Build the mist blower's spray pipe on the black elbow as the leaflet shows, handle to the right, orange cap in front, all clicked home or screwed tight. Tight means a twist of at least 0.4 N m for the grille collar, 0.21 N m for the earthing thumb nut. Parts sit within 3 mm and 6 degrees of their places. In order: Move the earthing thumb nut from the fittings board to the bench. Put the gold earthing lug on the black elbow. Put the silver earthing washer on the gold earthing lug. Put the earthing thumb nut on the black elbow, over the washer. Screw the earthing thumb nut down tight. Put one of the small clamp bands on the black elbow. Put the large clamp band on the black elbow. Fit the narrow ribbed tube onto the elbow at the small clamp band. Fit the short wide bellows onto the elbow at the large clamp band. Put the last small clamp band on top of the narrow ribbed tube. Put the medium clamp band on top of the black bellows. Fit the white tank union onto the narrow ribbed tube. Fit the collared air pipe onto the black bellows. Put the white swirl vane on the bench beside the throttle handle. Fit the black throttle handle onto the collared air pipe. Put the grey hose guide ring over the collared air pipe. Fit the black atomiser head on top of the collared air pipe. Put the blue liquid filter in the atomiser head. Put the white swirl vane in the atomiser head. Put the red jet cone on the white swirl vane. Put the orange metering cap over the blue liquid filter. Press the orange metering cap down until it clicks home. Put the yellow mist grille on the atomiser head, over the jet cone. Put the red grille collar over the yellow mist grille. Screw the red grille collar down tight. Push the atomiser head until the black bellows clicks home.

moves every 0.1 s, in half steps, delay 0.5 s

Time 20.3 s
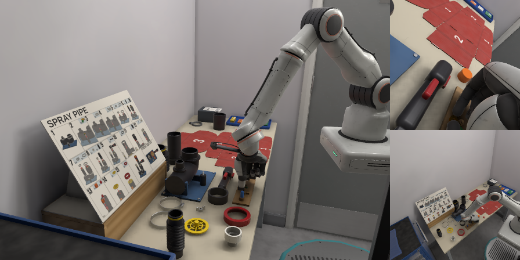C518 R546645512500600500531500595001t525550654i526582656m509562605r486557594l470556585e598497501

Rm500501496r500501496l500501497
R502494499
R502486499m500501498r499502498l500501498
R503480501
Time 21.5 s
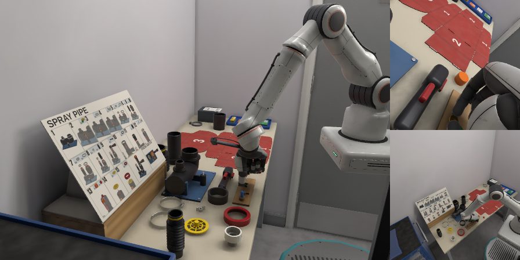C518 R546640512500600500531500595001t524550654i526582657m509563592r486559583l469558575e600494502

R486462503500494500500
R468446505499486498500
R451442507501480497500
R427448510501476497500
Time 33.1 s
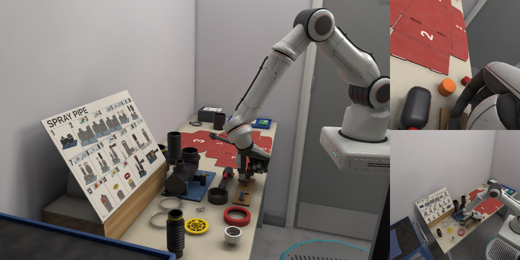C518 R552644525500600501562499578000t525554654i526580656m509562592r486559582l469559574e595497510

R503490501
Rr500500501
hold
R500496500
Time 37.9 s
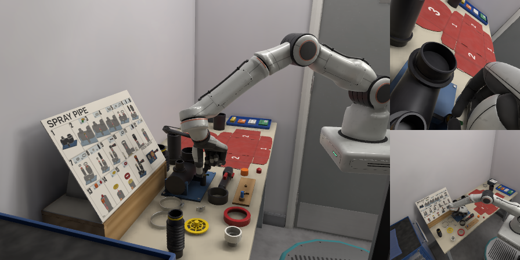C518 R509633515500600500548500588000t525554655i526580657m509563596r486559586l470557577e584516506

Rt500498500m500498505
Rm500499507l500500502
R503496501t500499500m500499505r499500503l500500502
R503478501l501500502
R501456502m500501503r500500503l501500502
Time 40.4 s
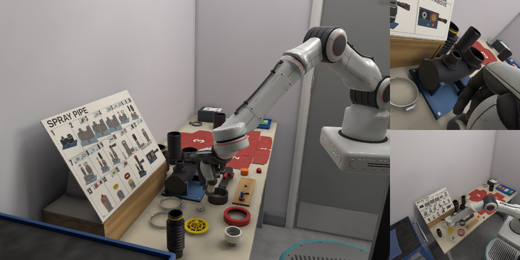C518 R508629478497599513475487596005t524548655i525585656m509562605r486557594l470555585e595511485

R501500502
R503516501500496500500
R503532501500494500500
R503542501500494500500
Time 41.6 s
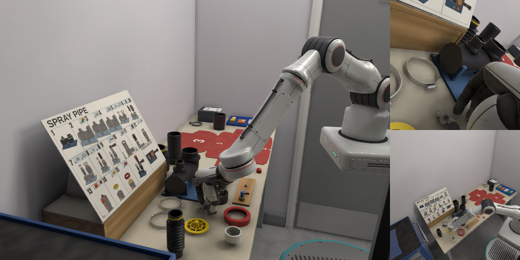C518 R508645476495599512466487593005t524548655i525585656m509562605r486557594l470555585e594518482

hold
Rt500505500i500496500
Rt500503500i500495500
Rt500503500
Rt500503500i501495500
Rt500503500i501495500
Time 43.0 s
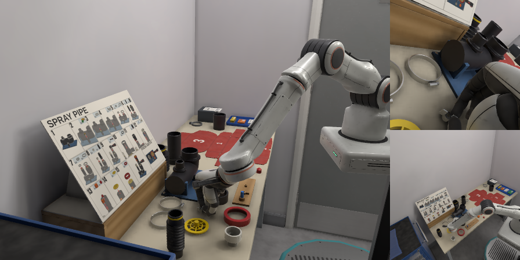C518 R508646476495599513466487593000t524556655i527577657m509562605r486557594l470555585e593520481

R501480502m500500496r500501496l500501497
R501476502m500500496r500501496l500501497
R503472501m500500496r499501496l500501497
R503468501m500501496r499501497l500501497
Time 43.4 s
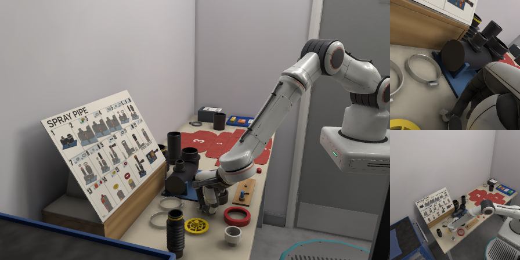C518 R508646476496599513466487593000t524557654i526576656m509562600r486557589l470556580e593520481

R503472501
R503486501m500502498r500502498l500501498
hold
R501498502
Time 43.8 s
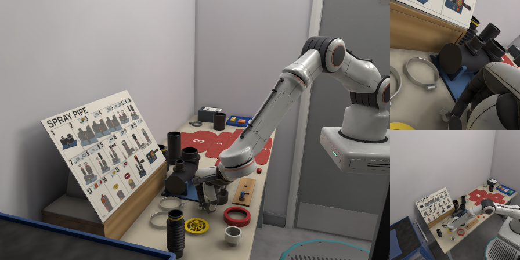C518 R508643476495599512466487593000t524557654i526576656m509562594r486558584l470558576e594517482

Rm500500499r499502499
R502490510500504500500
R504476522500512500500
R506464547498526501500
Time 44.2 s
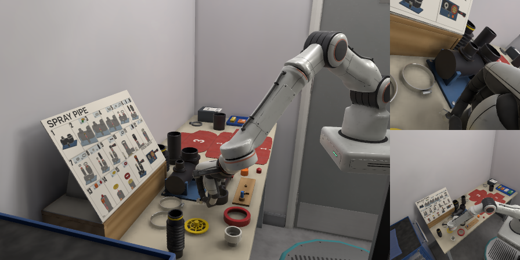C518 R508638476495599512466487593000t524557654i526576656m509564590r486559580l469559572e595514482

R508460580498544501500
R511462605499556498500
R512460615499564498500
R511460613499564498500
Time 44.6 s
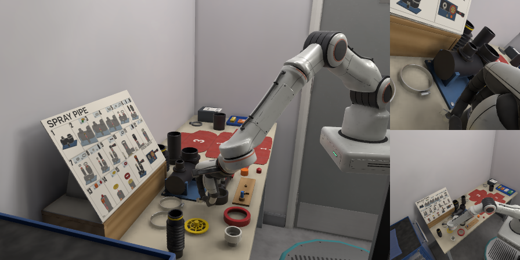C518 R508637477496599513468487594000t524557654i526576656m509564589r485561579l469559572e595514483

R511468605499558498500
R509490582499544498500
R507520542502524499500
R505528515
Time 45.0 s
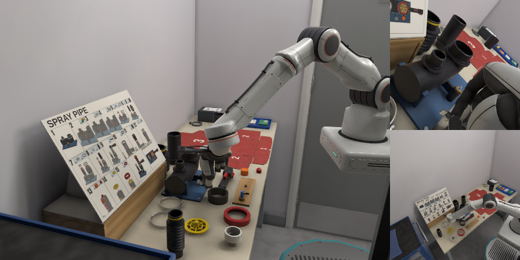C518 R510628498500599512508488599000t524557654i526576656m509564589r485561579l469559572e591511493

R504516505502502499500
hold
hold
hold
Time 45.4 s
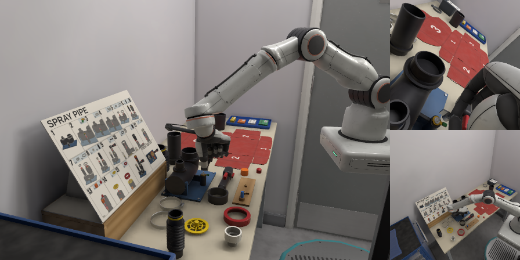C518 R512625514504599510538490592000t524557654i526576656m509564589r485561579l469559572e587512501

R501506502
R499512504
R501516504497500499500
R501514502
hold
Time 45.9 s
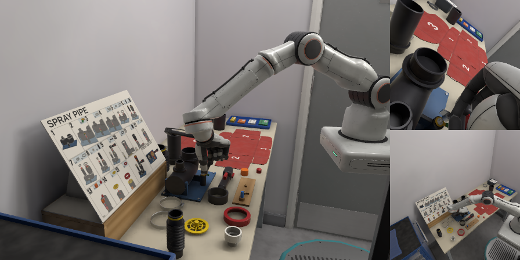C518 R512628515505599510540488591000t524557654i526576656m509564589r485561579l469559572e585515502

R501502502501500502500
R501498502
hold
Rt502506498i501494497
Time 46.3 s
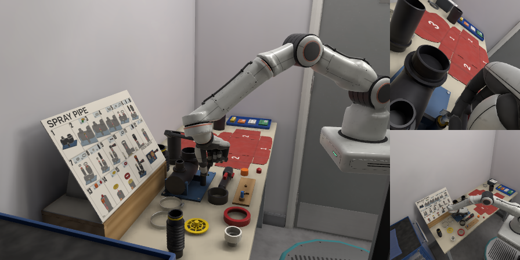C518 R512631515505599510540489591000t524557654i526576656m509564589r485561579l469559572e585516502

Rt500502499i500498499
Rt500499500i500501500
Rt500499500i500501500
Rt500498500i500502500
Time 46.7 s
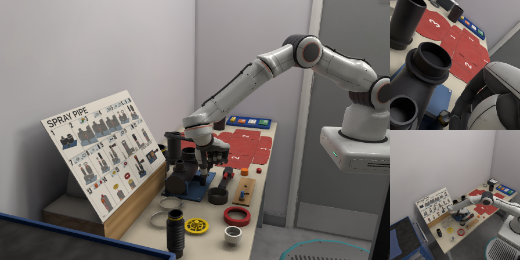C518 R512632515505599510540489591000t524557654i526576656m509564589r485561579l469559572e584517502

R503498501t501497500i500502500
Rt501494500i499507500m500499503r500499502l500499502
Rt501489500i499510500m500499508l501496504
Rt500492500i499508500m500497510r500497508l500499506
Rm500499510r500498505l502497506
Rm499500508r501496506l501499507
Rr501497505l501499506
R503496501m500500503
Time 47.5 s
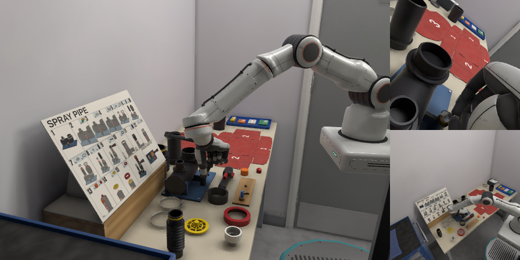C518 R512632515505599510540489591000t524552654i526580657m509564589r485561580l469559572e584517502

R503486501r500500503
R501478502t501500501r499501502
R501482502l500500501
Rr500501502
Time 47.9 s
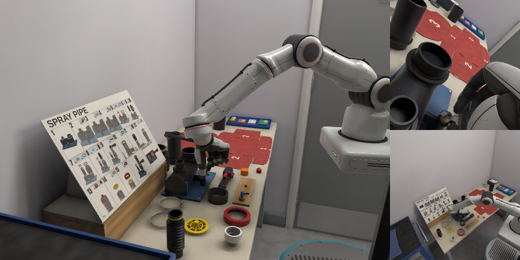C518 R512632515505599510540489591009t524544654i525588657m509561602r486557587l470555580e584517502

hold
R503498501r500501501l501500500
hold
hold
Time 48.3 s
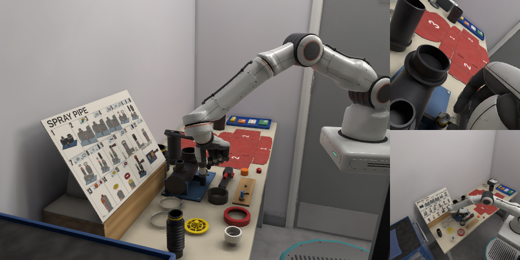C518 R512630515505599510540489591009t524544654i525589657m509561605r486556592l470556584e585516502

hold
R503498501
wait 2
R503476501t499495500i499506500
R503454501500498500500t499489500i499511500
R504442499497486499500t497485507i497515507
R505444496497472499500t495485515i497516517
R507462491496454499500t498485519i498514519
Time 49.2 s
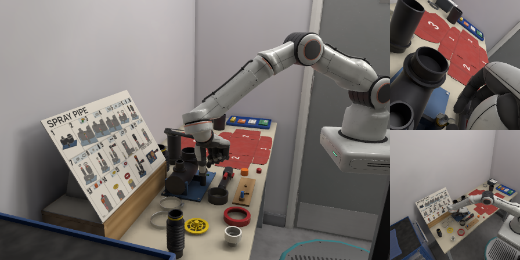C518 R512629515505599510540489591009t525544655i525589657m509561605r486557594l470556585e585515502

R510486488496440499500t502491513
R510498488496434499500t501496506i500503504
R509498488496434499500t500500501
R509498488494436500500t501498500
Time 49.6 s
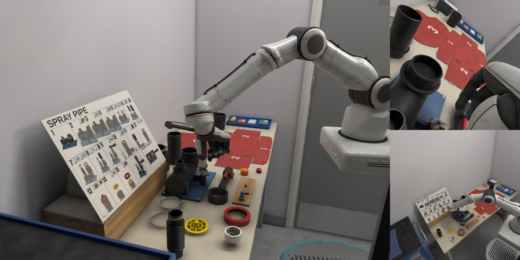C518 R512621515505599509535490593025t523534657i523600659m509561605r486557594l470556585e588510503

R510496486494434500500t502498500
R508496486494434500500t499498500
R509498488494436500500
R509498490494442500500
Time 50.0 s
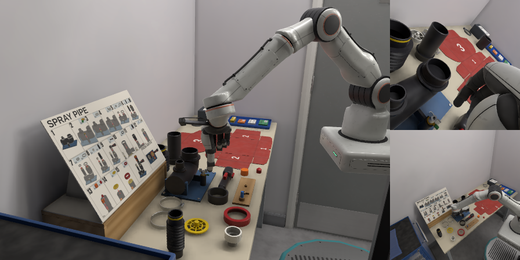C518 R513617512502600508494493600047t522519676i521614678m509561605r486557594l470556585e598495503

R507496491494448500500
R504496494496462501500
R503498497496474501500
R504498499496486501500
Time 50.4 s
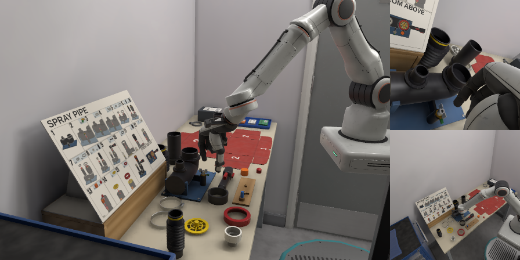C518 R514617509501600504447497585049t523518676i521615678m509561605r486557594l470556585e609485507

R503498501498496501500
hold
hold
hold
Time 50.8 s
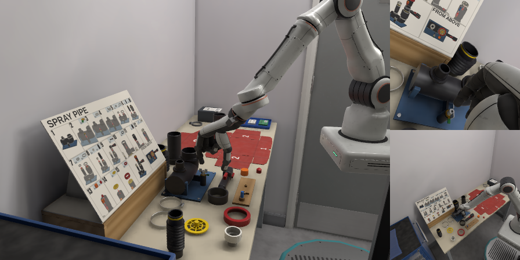C518 R516617506500600501418500557049t521518676i521615678m509561605r486557594l470556585e615479512

hold
R504512499
R506528498
R506534498
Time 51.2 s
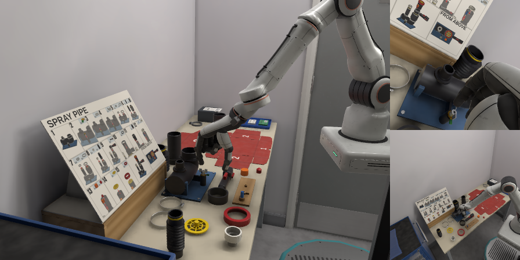C518 R516617506500600500416500554049t521518676i521615678m509561605r486557594l470556585e616478513

R506530498
R504526499
R503522501
R500512506
R498502511
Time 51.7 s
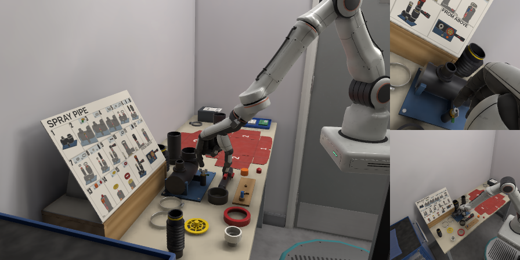C518 R516620505500600500416500554049t521518676i521615678m509561605r486557594l470556585e614480512

R493498515
R489496517
R492498520i500501500
R498498524
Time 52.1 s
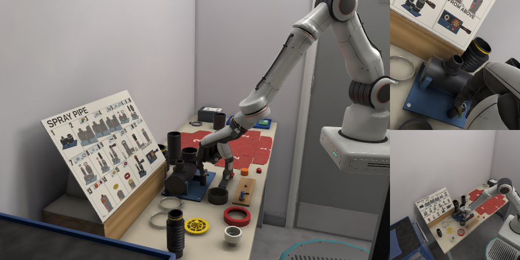C518 R517626505500600500416500554049t521518676i521615678m509561605r486557594l470556585e610482510

R506498523i499502500
R513498523i499503500
R518498521
R523498515i498500500
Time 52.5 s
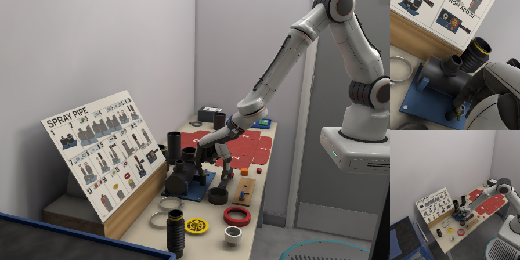C518 R514627508500600500415500553048t521518676i522614678m509561605r486557594l470556585e609483512

R525498506
R525498499
R523500492i499497500
R519500487i500495500
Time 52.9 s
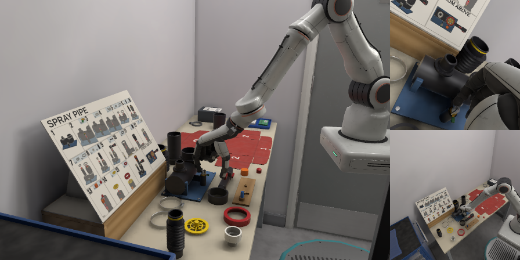C518 R515627511500600500415500553050t521518676i522616678m509561605r486557594l470556585e609483513

R513500483i501494500
R507498478i502492500
R498498477i502492500
R490498478i503494500
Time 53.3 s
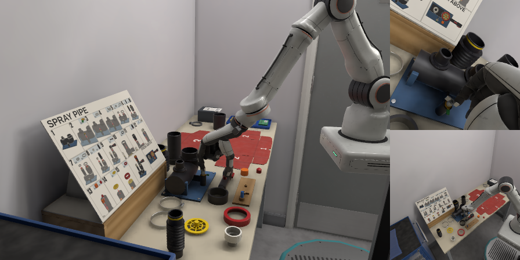C518 R519627513500600500416500554051t521518676i520619678m509561605r486557594l470556585e612481514

R482498481
R477498483i504499500
R476498492i503502500
R477498502i502505501
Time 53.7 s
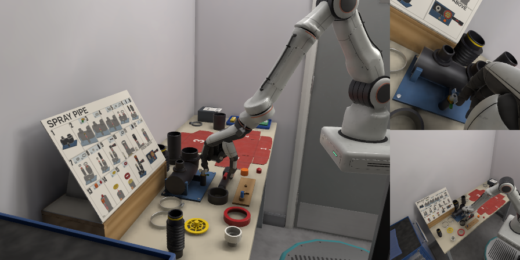C518 R522627510500600500416500554050t521518676i519617678m509561605r486557594l470556585e612480512

R481498511i501507501
R485498518i500508501
R490498521i499507500
R498498524i498507500
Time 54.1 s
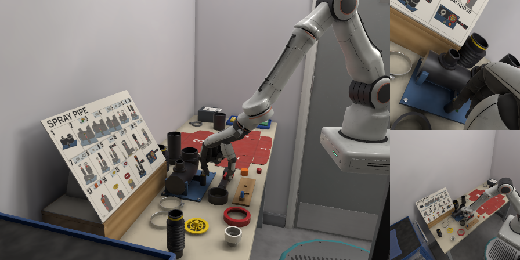C518 R519627506500600501416500555046t521518676i521608677m509561605r486557594l470556585e611482511

R506498523i498505500
R512496521i498504500
R519496517i498503499
R524498513i498501499
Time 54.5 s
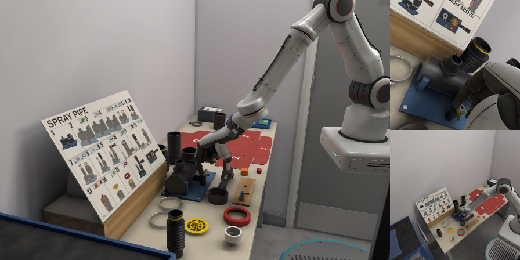C518 R515627507500600500416500554047t521518676i524611678m509561605r486557594l470556585e609483511

R524498506i498499499
R523498498i499497500
R522498490i499495500
R519498487i500494500
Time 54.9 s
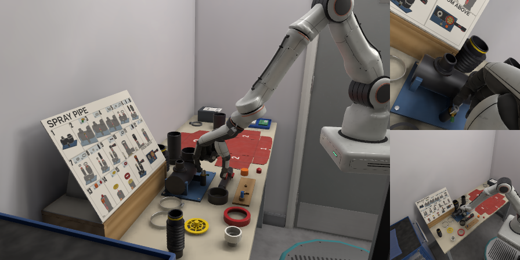C518 R515627511500600500415500553051t521518676i523618679m509561605r486557594l470556585e609482514

R511500483i500492500
R503500480i501491501
R496498476i502491501
R489498476i503493501
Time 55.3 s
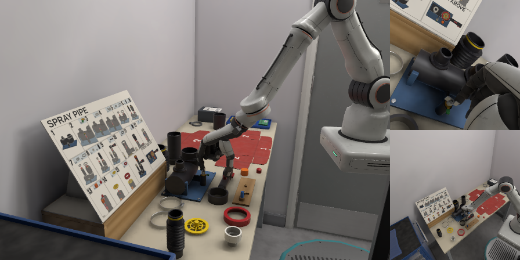C518 R519627513500600500416500553052t521517676i521621678m509561605r486557594l470556585e612481514

R482498479i504495500
R477498485i504499500
R485498495i503502500
Ri501505500
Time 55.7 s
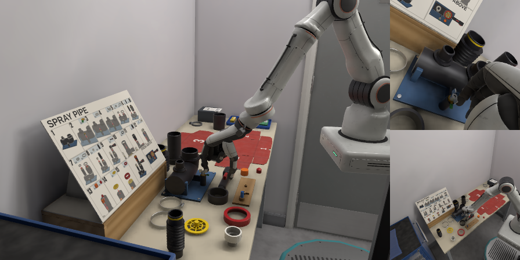C518 R522627509500600500416500555050t521517676i518616678m509561605r486557594l470556585e612481512

Ri500506500
R500498500i500507500
Ri500507500
R495498504i499507500
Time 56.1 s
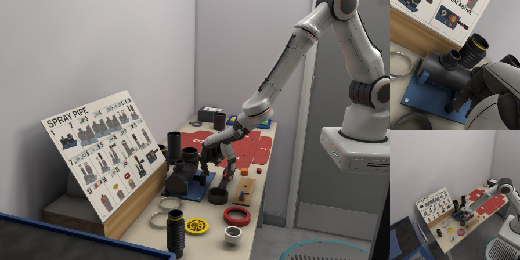C518 R519627506500600501416500555046t521517676i522608678m509561605r486557594l470556585e611482511

R486498507
R483498512i499506500
R485498518i499506500
R491498522i499506500
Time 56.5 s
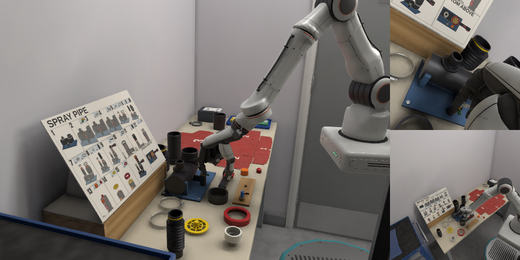C518 R518627505500600500416500554047t521518676i523611678m509561605r486557594l470556585e611482511

R498498524
R506498523
R513498523
R518498519
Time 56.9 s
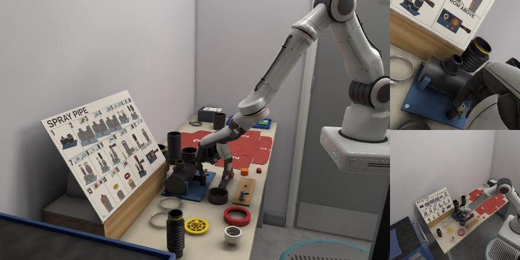C518 R516627506500600500416500554048t521518676i522613678m509561605r486557594l470556585e609483511

R522498513i499500501
R524498506i499498501
R523498500i499496500
R523500492i499495500
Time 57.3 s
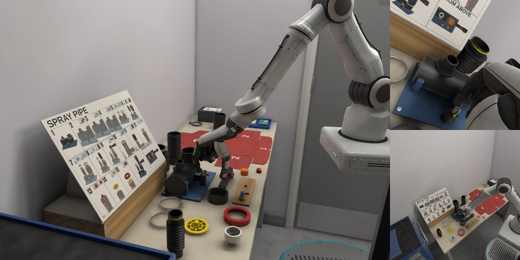C518 R514627510500600500415500553050t521518676i522617678m509561605r486557594l470556585e609483513

R518500485i499494500
R513500483i500493500
R505500479i501491500
R497498475i502490500
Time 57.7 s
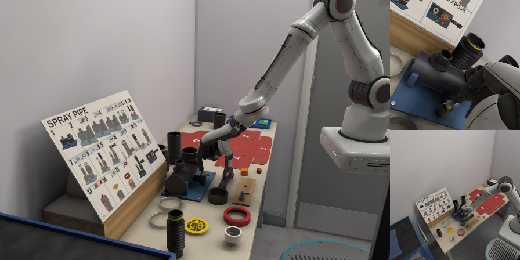C518 R518627513500600500415500553052t521517676i521621679m509561605r486557594l470556585e611481514

R489498476i503492500
R482498481
R478498487i503499500
R477498496
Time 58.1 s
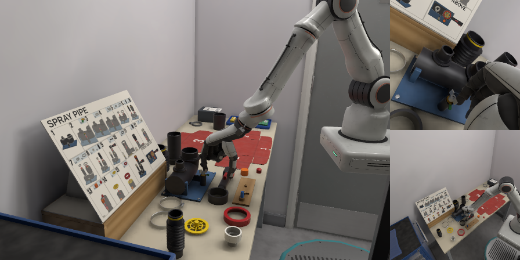C518 R521627511500600500416500554052t521517676i519621678m509561605r486557594l470556585e612480513

R478498504i502504500
R481498511i501506500
R485498518i500508500
R491498522i500509500
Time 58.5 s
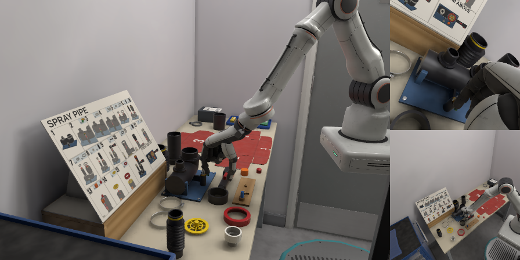C518 R520627507500600501416500555047t521517676i520609678m509561605r486557594l470556585e611481511

R499498526i499509500
R507498525i498507500
R513498523i498505500
R519498517i498503500
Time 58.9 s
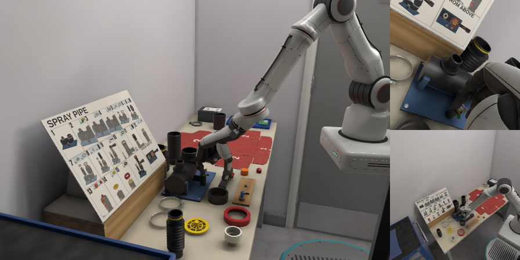C518 R515627507500600500416500554046t521518676i523608678m509561605r486557594l470556585e609483511

R523498511i498501500
R525498504i498499500
R522498496i499497500
R520498491i499495500
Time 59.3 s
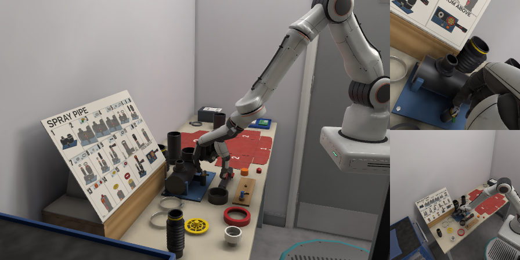C518 R515627511500600500415500553050t521518676i523617678m509561605r486557594l470556585e609482514

R516500486i500494500
R510500481i500492500
R504498477i501491500
R496498476i502490500
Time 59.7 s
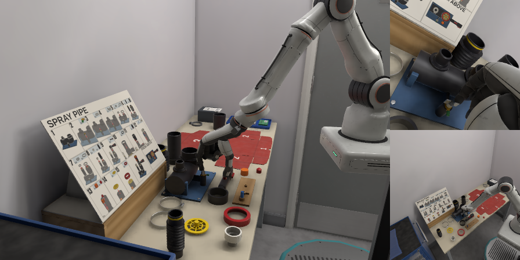C518 R519627513500600500416500553052t521517676i521621678m509561605r486557594l470556585e612481514

R488498479i503493500
R480498482i504494501
R477500489i503498501
R476500498i502502501
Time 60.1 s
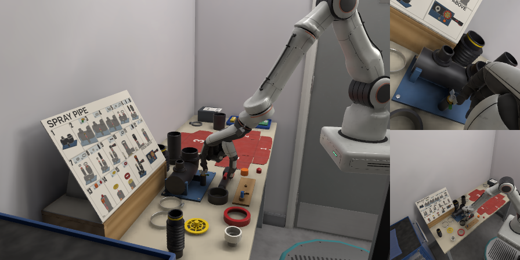C518 R521627510500600500416500554052t521517676i519621678m509561605r486557594l470556585e612480513

R477498506i501505500
R482498515i501507500
R490498519i500508500
R495498521i499509500
